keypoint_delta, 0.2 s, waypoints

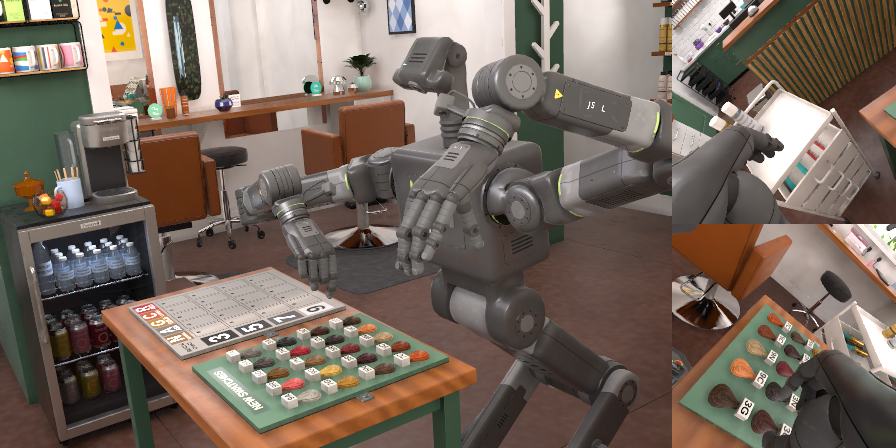R -68 484 1352, -1 100 0, 53 1 -85, 25, tips 15 19 125, 15 74 125, 6 44 74, -10 40 67, -22 39 60. L 111 281 889, 0 100 0, 85 0 53, 96, tips 15 12 123, 21 -106 124, 4 -106 125, -13 -107 122, -28 -104 102. Base. Camera 1430, -2 26 97, 100 8 0

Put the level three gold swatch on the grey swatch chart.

R520530501505500490495500506t500501500i500498500m500500500r500500499l500500500 L500500500499500500499500500 B501500500
